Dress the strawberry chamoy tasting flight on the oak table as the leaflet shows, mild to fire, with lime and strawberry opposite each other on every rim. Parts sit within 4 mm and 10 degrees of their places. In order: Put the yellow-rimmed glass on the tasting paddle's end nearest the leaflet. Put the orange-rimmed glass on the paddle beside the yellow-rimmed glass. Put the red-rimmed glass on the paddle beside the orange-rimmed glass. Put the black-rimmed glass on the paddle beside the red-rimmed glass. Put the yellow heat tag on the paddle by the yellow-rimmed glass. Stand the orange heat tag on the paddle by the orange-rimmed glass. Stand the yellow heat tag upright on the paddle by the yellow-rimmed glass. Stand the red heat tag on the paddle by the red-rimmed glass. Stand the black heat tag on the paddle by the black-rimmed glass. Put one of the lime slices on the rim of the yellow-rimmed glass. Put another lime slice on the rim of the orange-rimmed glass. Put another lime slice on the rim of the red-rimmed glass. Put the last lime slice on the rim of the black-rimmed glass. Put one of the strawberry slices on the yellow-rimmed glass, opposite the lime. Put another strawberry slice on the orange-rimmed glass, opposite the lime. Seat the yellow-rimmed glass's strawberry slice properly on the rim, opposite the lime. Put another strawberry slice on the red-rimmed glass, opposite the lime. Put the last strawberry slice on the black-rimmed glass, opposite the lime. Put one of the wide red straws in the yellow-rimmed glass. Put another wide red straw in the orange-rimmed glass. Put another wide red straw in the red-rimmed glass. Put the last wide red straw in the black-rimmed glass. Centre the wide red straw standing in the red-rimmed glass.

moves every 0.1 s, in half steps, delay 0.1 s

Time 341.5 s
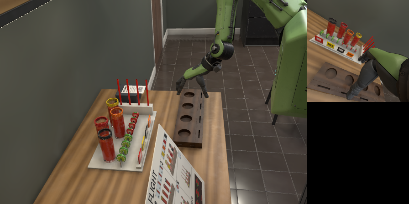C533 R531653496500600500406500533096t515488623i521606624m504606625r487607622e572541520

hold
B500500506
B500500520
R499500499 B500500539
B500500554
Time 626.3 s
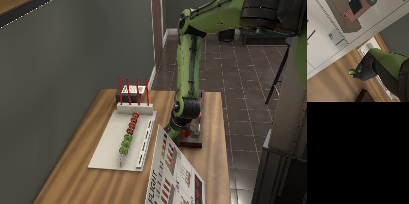C533 R507681442524594526403525497000t515539625i516556626m506545566r490542558e529575480

R515448507519530514500
R508442505519530516500
R496434498518526520500
R485428493516522523500
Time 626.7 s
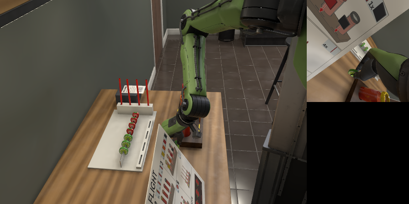C533 R510670444522592533404515522000t515539625i516556626m506545566r490542558e530575480

R473426486512518525500
R463426481508512527500
R460434479504508526500
R464446479502504522500
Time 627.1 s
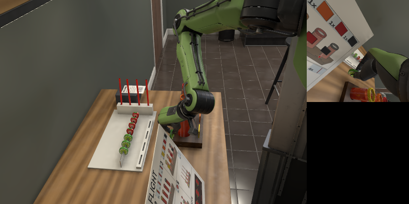C533 R505655441510592538407496535000t515539625i516556626m506545566r490542558e523574478

R475466484501502514500
R487484493
hold
hold
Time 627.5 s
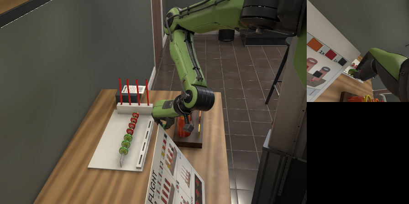C533 R500647438501592539408485537000t515539625i516556626m506545566r490542558e517572475

R500498500500500500500
B497500501
B489500505
B476500512
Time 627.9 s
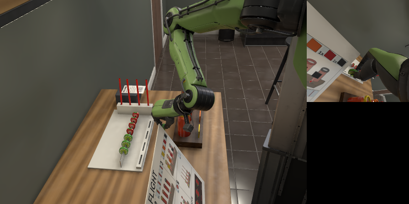C533 R500647439500592539408485537000t515539625i516556626m506545566r490542558e517572476

B463499519
B452499525
B444499528
R502500502 B437498530
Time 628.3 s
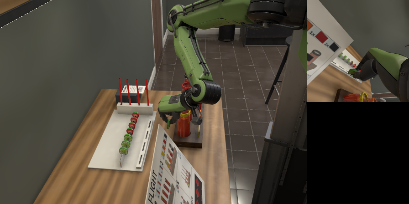C533 R506647446498592539406485532000t515539625i516556626m506545566r490542558e520572483

B433498534
B432498534
B435498532
B439498530
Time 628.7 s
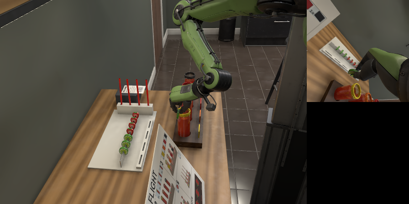C533 R515647461495592539404485523000t515539625i516556626m506545566r490542558e526572498

B445498526
B454499521
B466499515
R499500497 B479500510
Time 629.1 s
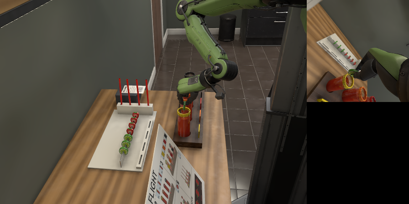C533 R521647473492592538402485516000t515539625i516556626m506545566r490542558e530572512

hold
hold
hold
hold
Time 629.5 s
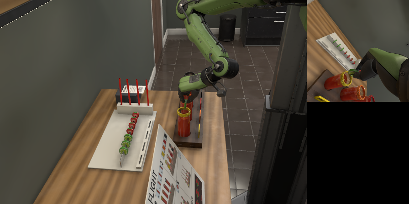C533 R522647475491592538402485515000t515539625i516556626m506545566r490542558e530572515

hold
R501502504
R497514501501502498500
R492530499501504496500
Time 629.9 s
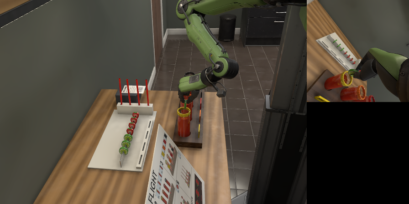C533 R522648475491592538402485515000t515539625i516556626m506545566r490542558e530572515

R492538499499506496500
R495538503497506495500
R497530501497504495500
R499524502499502496500
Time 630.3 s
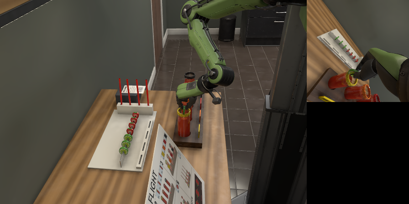C533 R521656475496592538402489519000t515539625i516556626m506545566r490542558e536578516

R500520500
R498516499499502497500
R500510500
hold
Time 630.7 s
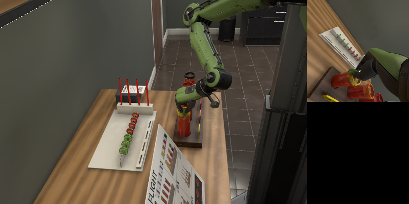C533 R520659475499593537402491520000t515539625i516556626m506545566r490542558e537580517

hold
hold
Rt502506498i501493498
Rt500502499i500498499
Rt500499500i500501500
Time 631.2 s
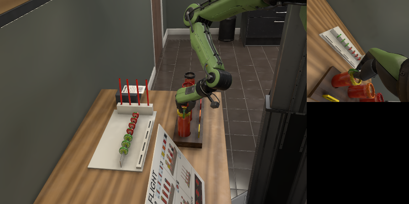C533 R521659475499593537402491520000t515540625i516556626m506545566r490542558e538580517

Rt500498500i500502500
Rt500496500i500503500
Rt500495500i499503499
Rt500489500i499508499m500499503r500499503
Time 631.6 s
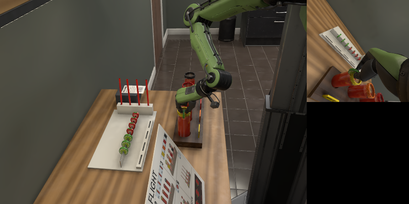C533 R521659475499593537402491520000t515538625i516559627m506545566r490542558e538580517

Rt500488500i499505499m500499504r500499505
Rt501490500m500500503r500499506
Rt501498500i500499500m500500502r500499505
R501496498502500501500t500502500i500499500m500500502
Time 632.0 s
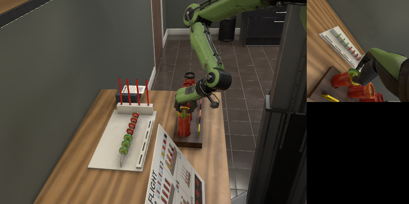C533 R521659476499593537402491520012t515527624i515565625m506544569r490541563e538580517

R501480498505498504500t500503500
R497462495506498506500m500500502
R485454480505496510500m500500502
R468456462499498515500m500500502
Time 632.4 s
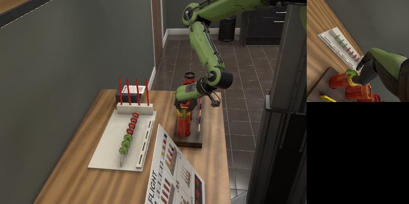C533 R520655475496592540403488519010t515529624i515564625m507544571r490540566e536579516

R446462442491500520500m500500502
R426472431484506524500
R411484431481514525500
R405494437484522524500
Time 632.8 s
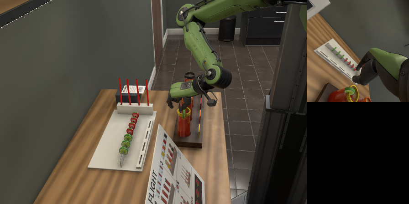C533 R508648462483593534406474522010t515529624i515564625m507544574r490540566e529581507

R404500445485528520500
R411504449484530518500
R419504452483532513500
R427502453484532511500
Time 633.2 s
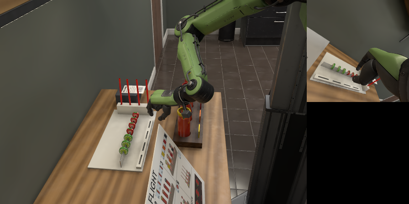C533 R491648452476593528415466540010t515529624i515564625m507544574r490540566e528588498

R436498451480532510500
R444496452478532510500
R454498455478532510500
R461502458477532507500
